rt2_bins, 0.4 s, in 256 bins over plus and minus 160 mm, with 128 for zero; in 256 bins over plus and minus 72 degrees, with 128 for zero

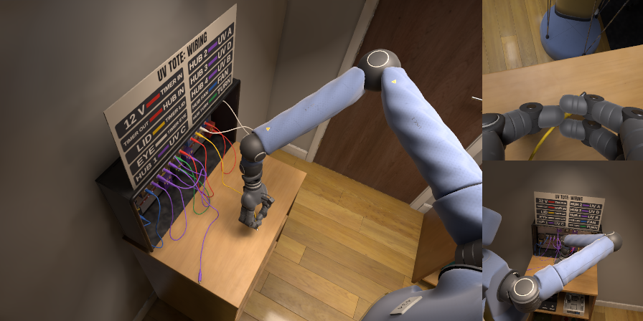R 612 -123 51, -36 9 -93, -4 99 11, 0, tips 0 -10 158, 15 6 159, -15 7 159. Base. Camera 311 341 1132, 41 -45 -79, -68 -73 7

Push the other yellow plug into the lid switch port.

0 128 128 146 132 127 132 255 128 128 128 128 128 128 128 128 128 128 128 128
